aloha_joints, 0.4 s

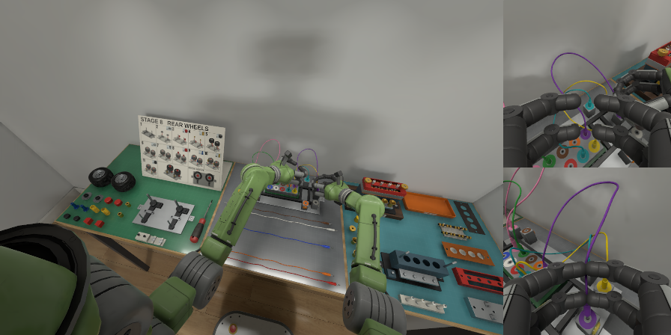R joints 12 -5 49 45 73 -63 38, 684 -154 953, 71 53 -46, 60 -80 0, 0, tips 18 -7 131, 18 5 131, -18 6 131, -18 -8 131. L joints -15 -7 49 63 44 -57 74, 660 -54 1034, 68 -56 -47, -63 -77 0, 12, tips 18 14 131, 18 -14 131, -18 -14 130, -18 14 131. Torso joints 788. Base. Camera 110 16 1633, 65 14 -75, 21 -98 0
[-0.267, -0.130, 0.864, 1.106, 0.762, -1.003, 1.292, 0.10, 0.018, 0.014, 0.131, 0.018, -0.014, 0.131, -0.018, -0.014, 0.130, -0.018, 0.014, 0.131, 0.210, -0.083, 0.853, 0.783, 1.275, -1.099, 0.663, 0.00, 0.018, -0.007, 0.131, 0.018, 0.005, 0.131, -0.018, 0.006, 0.131, -0.018, -0.008, 0.131, 0.788, 0.000, 0.000, 0.000]

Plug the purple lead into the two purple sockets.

[-0.267, -0.125, 0.862, 1.101, 0.762, -1.002, 1.292, 0.09, 0.018, 0.014, 0.130, 0.018, -0.015, 0.131, -0.018, -0.014, 0.131, -0.018, 0.013, 0.131, 0.224, -0.090, 0.830, 0.782, 1.293, -1.097, 0.626, 0.00, 0.018, 0.001, 0.126, 0.018, -0.006, 0.124, -0.018, -0.005, 0.124, -0.018, 0.004, 0.124, 0.788, 0.000, 0.000, 0.000]
